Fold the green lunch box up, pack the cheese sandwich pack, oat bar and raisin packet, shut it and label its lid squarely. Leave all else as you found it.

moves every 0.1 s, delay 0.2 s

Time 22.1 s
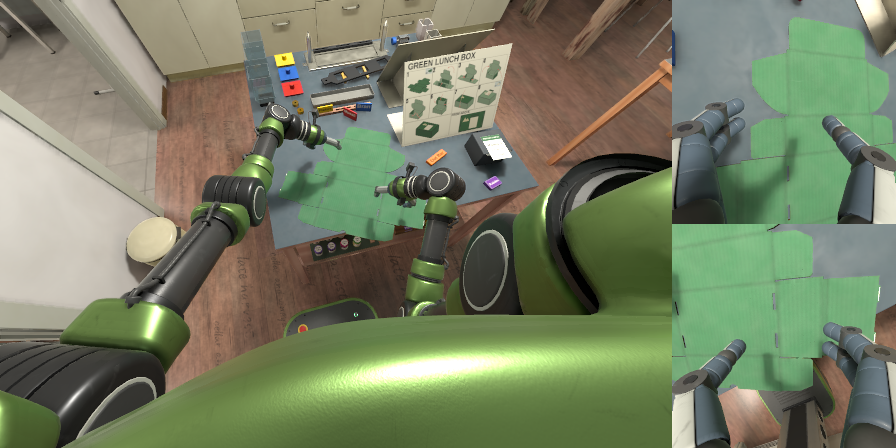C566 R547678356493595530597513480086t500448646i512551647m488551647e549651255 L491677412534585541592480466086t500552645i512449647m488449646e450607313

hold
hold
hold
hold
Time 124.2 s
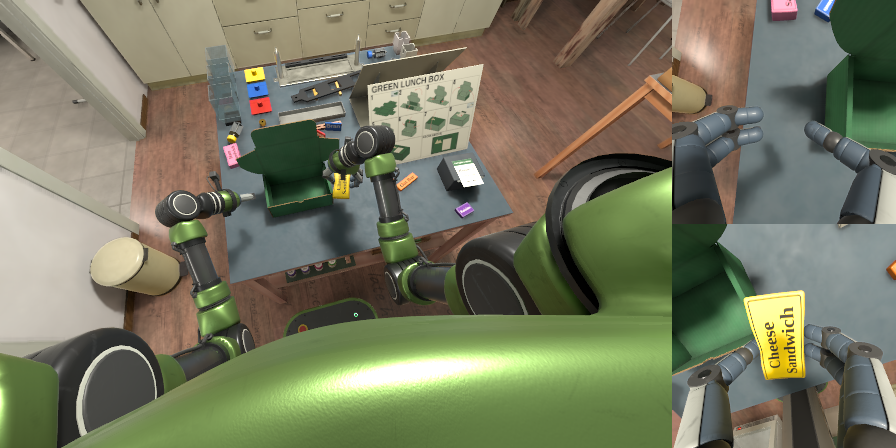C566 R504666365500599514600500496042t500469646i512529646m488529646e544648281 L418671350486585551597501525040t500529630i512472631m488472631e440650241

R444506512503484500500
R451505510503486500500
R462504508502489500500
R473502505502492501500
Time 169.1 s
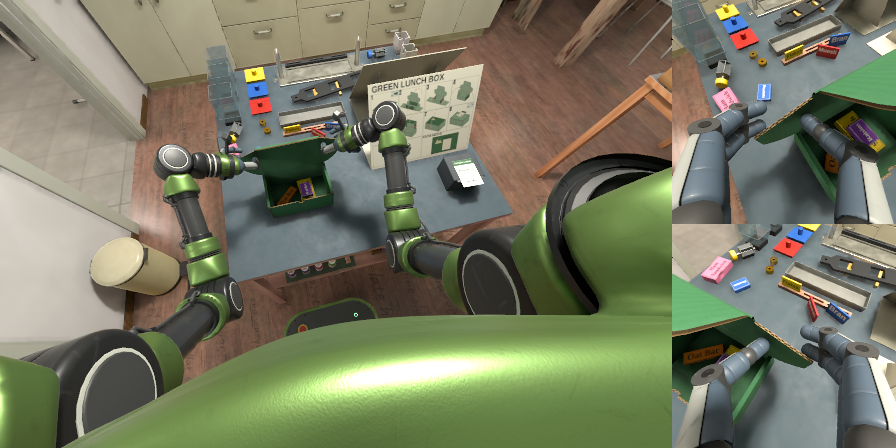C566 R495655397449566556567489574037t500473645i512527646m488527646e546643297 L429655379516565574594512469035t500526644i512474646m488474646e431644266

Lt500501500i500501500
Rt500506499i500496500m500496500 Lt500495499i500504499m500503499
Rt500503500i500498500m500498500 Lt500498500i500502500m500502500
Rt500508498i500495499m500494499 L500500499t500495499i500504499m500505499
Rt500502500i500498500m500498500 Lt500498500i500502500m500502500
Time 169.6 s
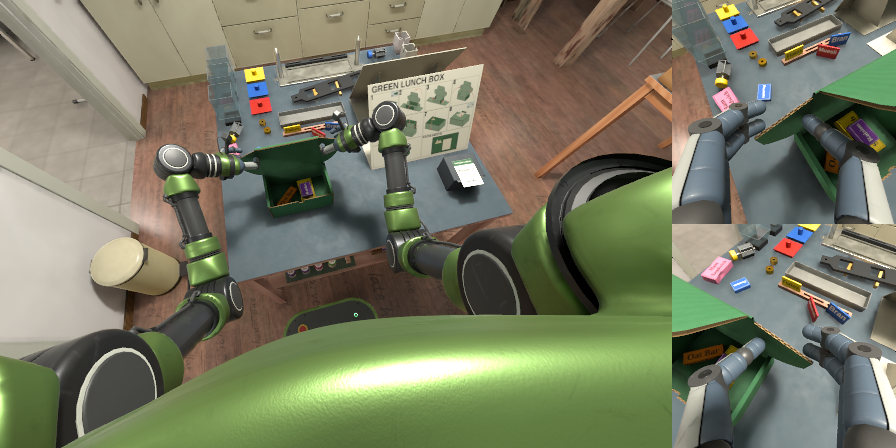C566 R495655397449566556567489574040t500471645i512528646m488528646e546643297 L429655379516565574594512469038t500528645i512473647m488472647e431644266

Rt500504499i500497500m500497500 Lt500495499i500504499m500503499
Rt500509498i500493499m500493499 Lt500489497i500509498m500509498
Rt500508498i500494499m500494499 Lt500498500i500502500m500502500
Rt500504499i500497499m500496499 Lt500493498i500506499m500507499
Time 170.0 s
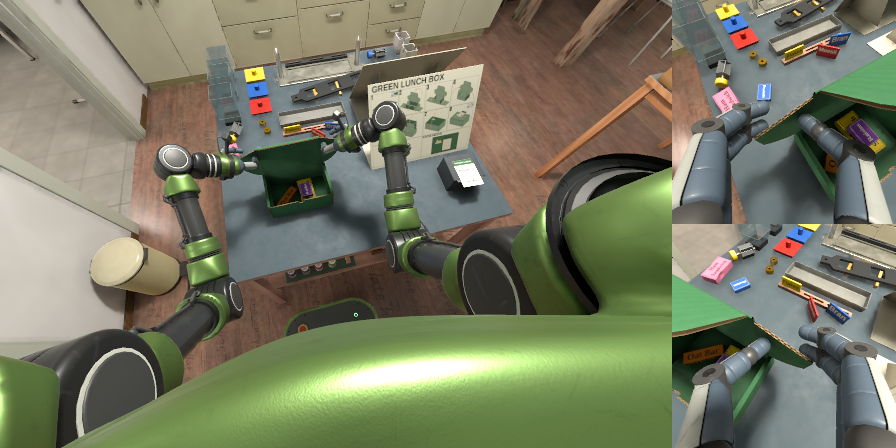C566 R495655397449566556567489574031t500476645i512524646m488524646e546643297 L429655379516565574594512469031t500524645i512476646m488476646e431644266

Rt500502499i500499499m500497499 L500499499499499500500t500485494i500512496m500513496
Rt500503499i500499500 L501499498t500486494i500511496
R500499498499501500500t500506499i500495500m500493499 L501499497499498499500t500486494i500510496m500513495
R501499497t500506499 L501499495498498499500t500488494i500508497m500515494
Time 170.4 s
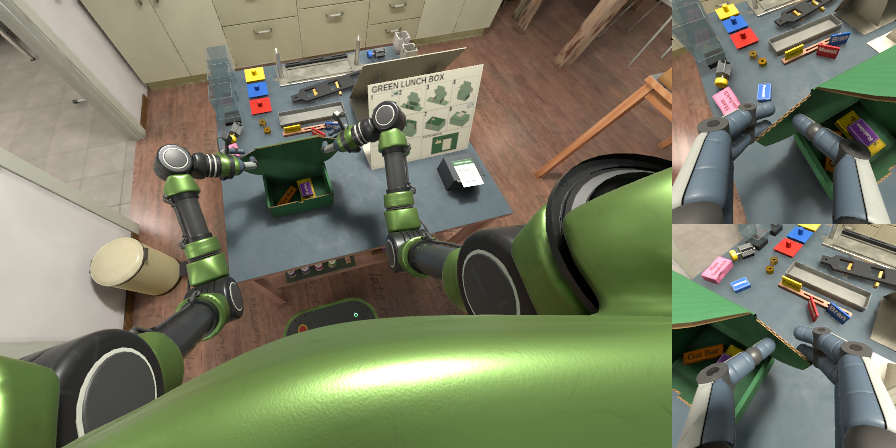C566 R495655397449566556567489574021t500482643i512519645m488520646e546643297 L429655379516565574594512469015t500515642i512485644m488481645e431644266

R502499494498502499500t500507498i500494499m500492498 L501499493498497499500t500486492i500509496m500518492
R502500492497503499500t500507498i500494498m500491497 L501499492497496499500
R502500490496504499500t500507498i500494498m500490497 L502499490496495499500t500482491i500512495m500520492
R502499488495506499500t500508498i500495499m500490497 L504498489495494499500m500518493
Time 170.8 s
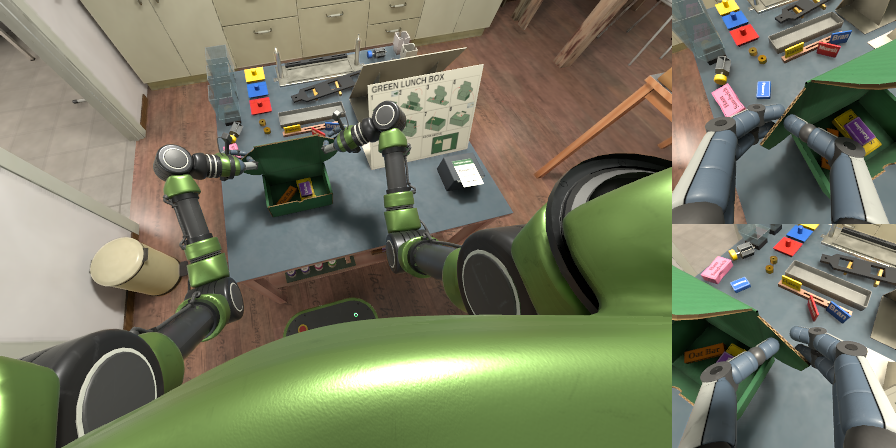C566 R495655396450566556567490573012t500487642i512514645m488517646e546644297 L429655378516566573595510470002t500508639i512493641m488486643e432644265

R500499484493509499500t500508497i500496499m500490497 L508498487494491498500
R497499481492512499500t500510496i500496499m500489496 L512499486492487497500t500481490i500512495m500518492
R492499479490516499500t500510496i500496499m500487496 L517499486491484496500m500519492
R487499479490520500500i500496499m500486495 L521499488491480495500t500482491i500513495m500520492
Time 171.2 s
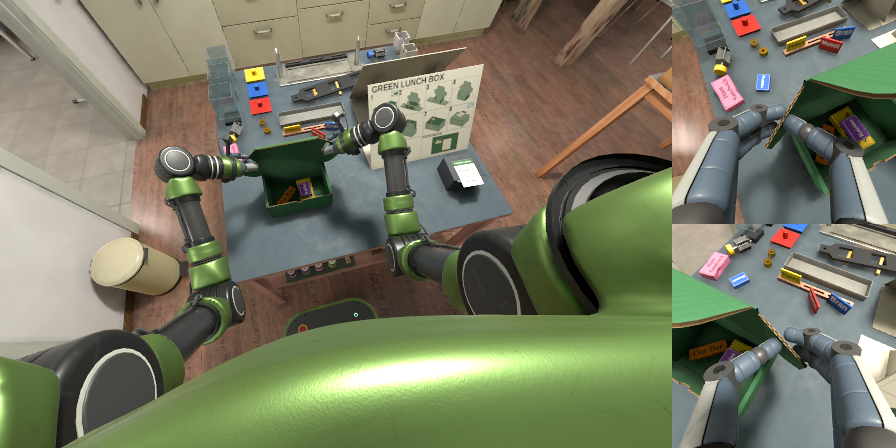C566 R496655393454570555571492570005t500489642i512508643m488515645e546645294 L430655375512570571597508475000t500507640i512495641m488488644e433645263

R481500482491532501500t500509497i500495499m500484495 L525499493493468495500i500515493m500520491
R478500484494543502500t500509496i500493497 L527500497496457496500
R479499488498543502500t500510496i500491497 L524500499499457497500t500481489i500518492m500518492
R483500491501537502500t500511495i500490496m500488496 L519500500501464498500
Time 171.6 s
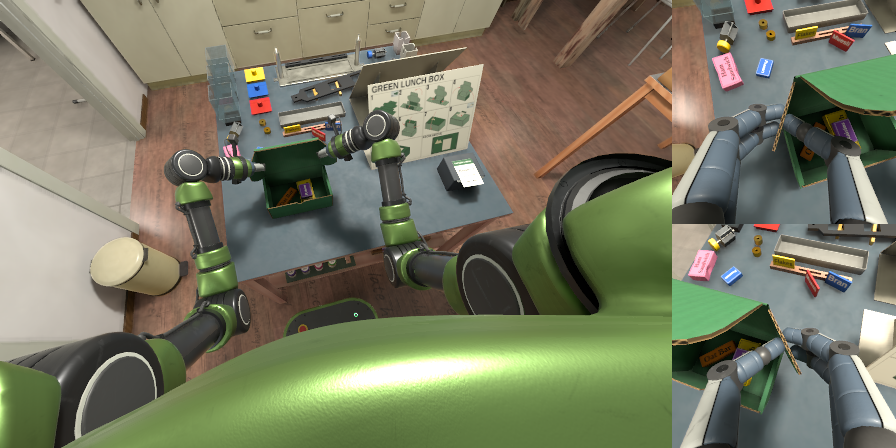C566 R493655387466576556584498554000t500493641i512507643m488512644e544647288 L435655372501576565600502496000t500506640i512493642m488490644e437647259

R487502492506530504500t500512494i500489495 L516503498506471499500
R490505489511526506500t500514493i500487494m500488495 L516506495512475501500
R496511483519516508500i500486494m500488495 L515511487520484503500
R502516477526506508500t500515493m500487495 L512517479526494506500
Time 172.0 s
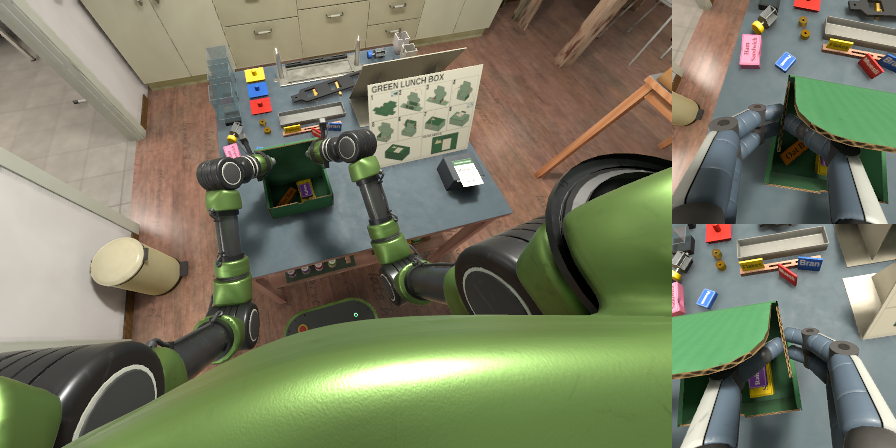C566 R488655385490576564599500515000t500493642i512507643m488509644e542649280 L440655372476576560593500537000t500506641i512493643m488492644e442649254

R507521475531496507500t500515492i500485493 L508522475530504509500t500480488i500519490m500515493
R510525476533490505500t500516491i500484492 L505526474531510512500
R511527481531489504500t500517490i500483491m500486494 L503527477528511513500
R511526485528491502500 L501527481525510512500
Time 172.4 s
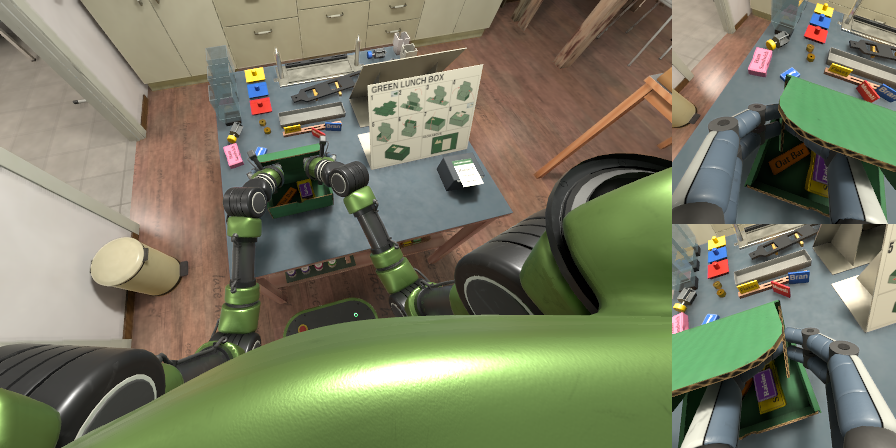C566 R488658380493559581600506504000t500493642i512507643m488508644e549651264 L444658368465559573588493547000t500506641i512492643m488492644e444651237

R510525489525493502500t500518489i500481490 L500525485522509512500
R508524491523494501500 L499524488520507511500
R507523492522495501500t500520489i500480490m500486494 L498523490519505510500
R506518495517497500500t500520488i500479489m500485493 L498517493515503508500
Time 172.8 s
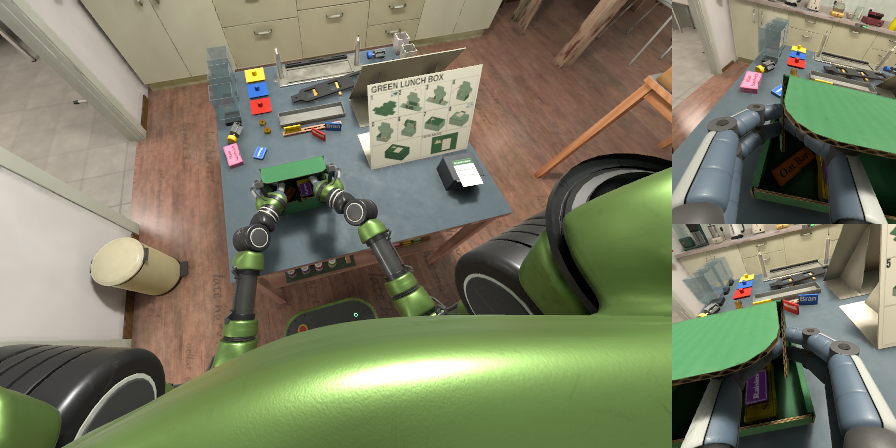C566 R490664375482531593598507517000t500493642i512508643m488508644e557650249 L445664362469531590593493535000t500506641i512492642m488493644e443650220

hold
Rt500521487i500479488m500483492 L498505498
R501503500502500500500
R500502500
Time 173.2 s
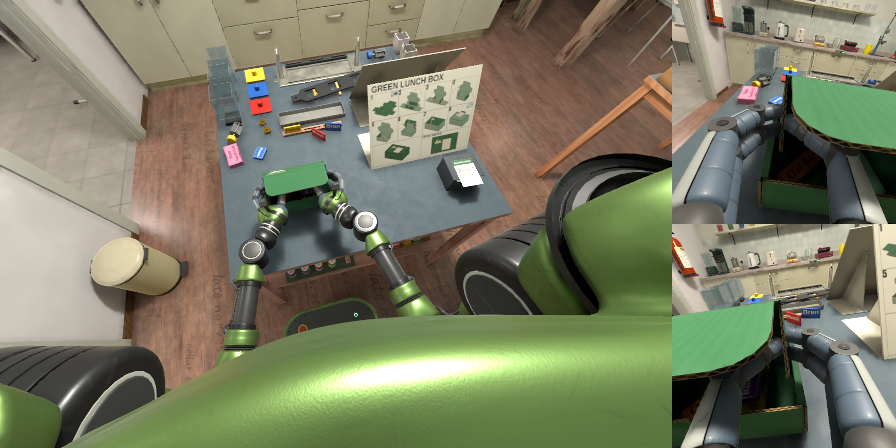C566 R492669373477512597597504522000t500493642i512507643m488508644e558649246 L444669360471512595595496530000t500506641i512493642m488492644e443649217

L501501500
hold
Rt500519489i500482490m500485493
Rt500508496i500492497m500494498
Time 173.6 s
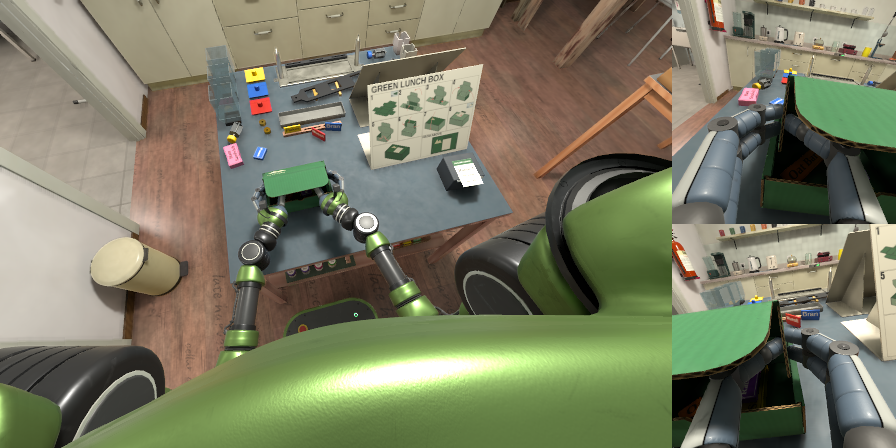C566 R492670372478510597597504522000t500493642i512507643m488508644e558649245 L444670359471511595595496530000t500506641i512493642m488492644e444649216

Rt500499500i500501500m500501500
Rt500498500i500502500m500502500
Rt500497500i500502500m500502500
hold
Rt500499500m500501500
R502500495500498498500 Li500520490m500514494
R505499488501497497500
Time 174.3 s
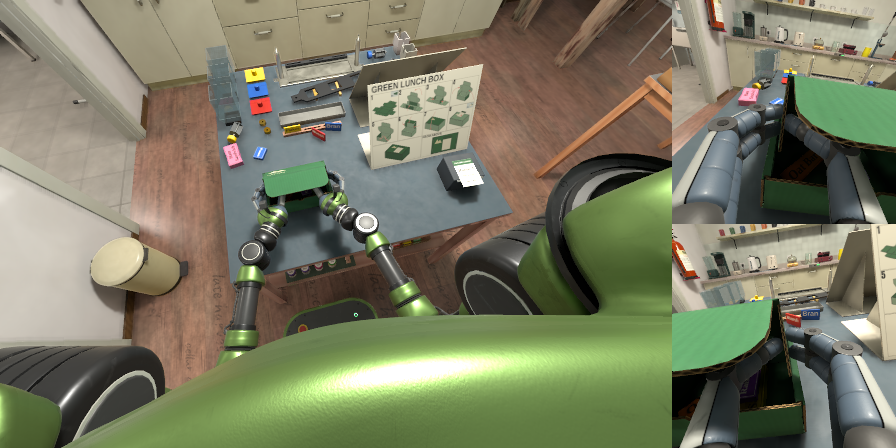C566 R492670372477511597597504522003t500490642i512510643m488511645e558649245 L444670359471511595595496530000t500506641i512493642m488492644e444649216

R509501475497492495500
R513503464492488495500i500499499m500499499
R523503463488481494500 Lt500479488i500520490m500516493
R535500471487475494500
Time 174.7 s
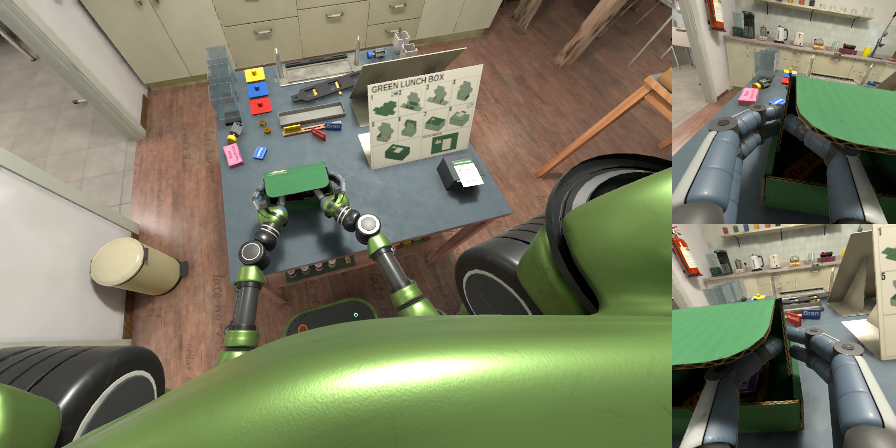C566 R493670370475511596597501525005t500490642i512511644m488512645e559649243 L444670359471511595595496530000t500506641i512493642m488492645e444649216

R544493482489472494500t500497501i500501501m500502501
R541472493495474498500t500495502i500504502m500504501
R530450502501478501500t500494503i500505503m500504502
R502437510500479500500 Lt500479487i500521489m500516492
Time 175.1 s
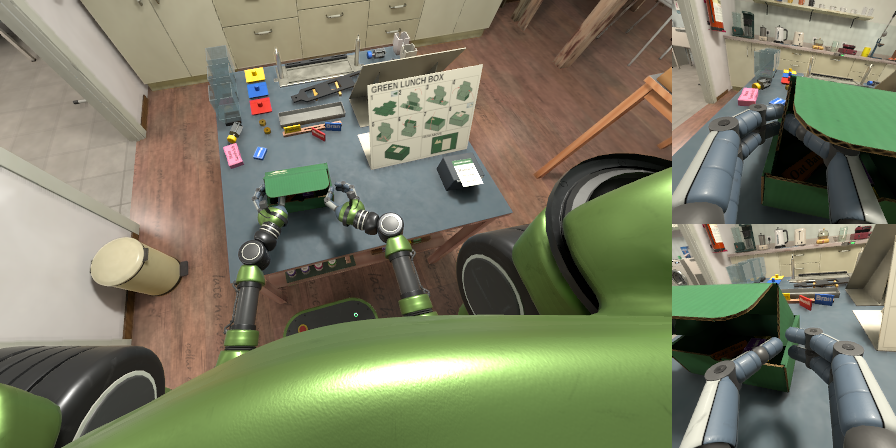C566 R501670360455525586588500547004t500489643i512510643m488511644e554647236 L444670360471511595595496530000t500506641i512493643m488492645e443649217

R472437517498475495500t500493501i500507501m500507501
R442453523501467484500t500486501i500515501m500514501
R424474525508462477500t500478500i500522500m500521500
R423495517510469480500t500477500i500523500m500522500
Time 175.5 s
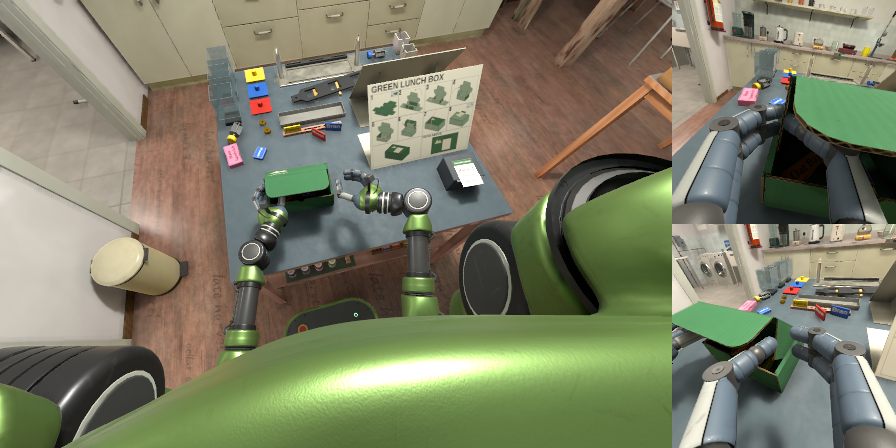C566 R504655361436527572574500567016t500483645i512516646m488516646e550650248 L444670360471511595595496530000t500506641i512493643m488492645e443649216

R432509505
R454515496m500509500
R475516494 Lt500484491i500516492m500512495
R490516495 Lt500494497i500506497m500504498
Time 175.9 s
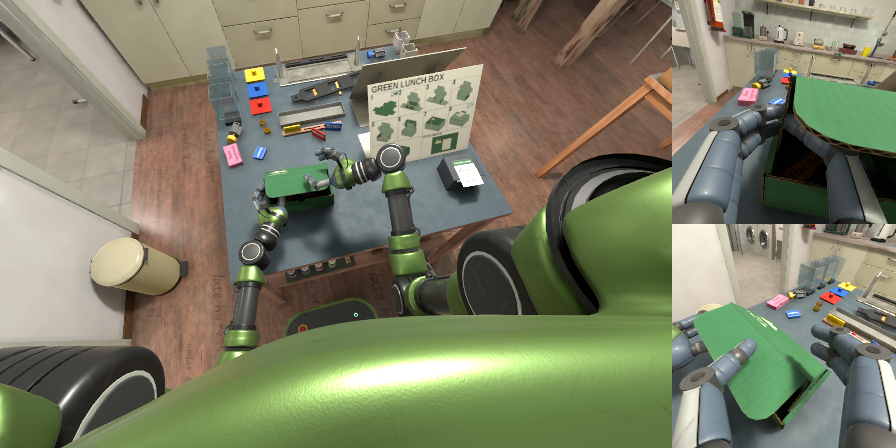C566 R482650366422537550547482587064t500458646i512540646m488539647e548650272 L444670359471511595595496530000t500506641i512493643m488492645e444649216

R496515497 L500500499t500501500i500499500m500499500
L500499494500503502500t500502500i500498500m500498500
R499506498 L501499487498506503500t500502500m500498500
L504501473494511502500i500499500
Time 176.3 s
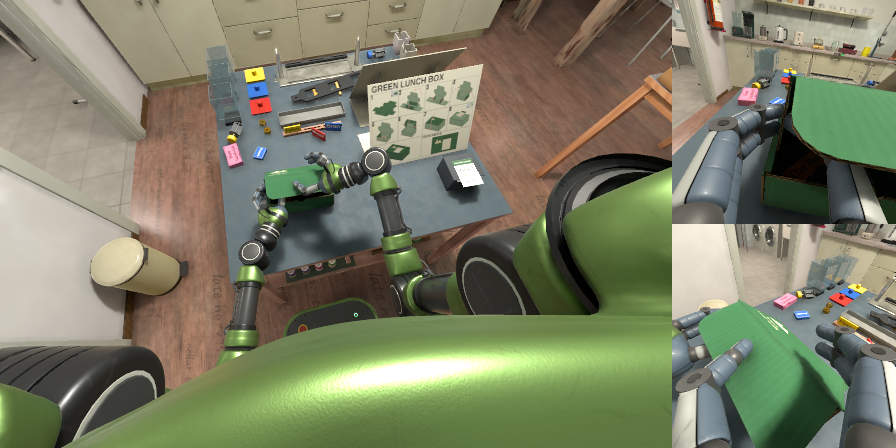C566 R475655365421537548544481588069t500456646i512543646m488543647e548650272 L444670359471511595595496530000t500507642i512492643m488490645e443649216

R500501499 L505503461489516500500
L494502457486522500500t500501500m500498500
L480499459486526500500t500504502i500496502m500496501
L467493470485526500500t500506503i500495503m500496501
